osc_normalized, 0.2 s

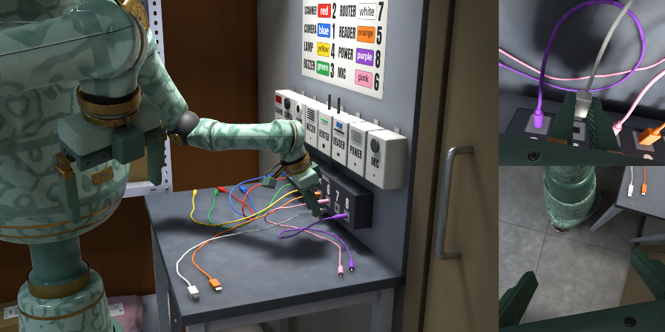R 358 -233 1165, -24 26 -93, 39 91 15, 110. L 441 409 909, 27 26 -93, -64 77 3, 16. Base. Camera 766 -740 1394, -38 88 -30, 92 39 -2

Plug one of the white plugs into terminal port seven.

[0.000, 0.000, 0.000, 0.000, 0.000, 0.000, -1.00, 0.075, 0.050, -0.012, 0.000, 0.000, 0.000, 1.00, 0.000, 0.000, 0.000]
